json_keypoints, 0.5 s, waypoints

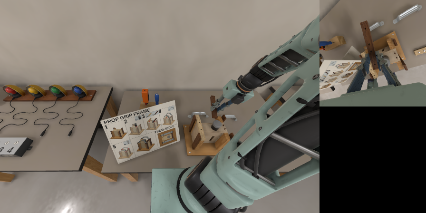R 390 -174 1017, 17 18 -97, -19 -96 -21, 21. Base. Head 0 50. Camera -3 135 1502, 64 0 -77, 0 -100 0
{"arm": {"points": [368.9, -195.5, 1133.0, 393.5, -154.3, 1021.1, 385.5, -193.9, 1012.4]}, "base": [0.0, 0.0, 0.000], "head": [-0.001, 0.874]}

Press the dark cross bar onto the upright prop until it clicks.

{"arm": {"points": [298.7, -275.3, 1103.1, 313.1, -240.1, 988.8, 313.8, -260.0, 984.6]}, "base": [0.0, -0.2, 0.000]}
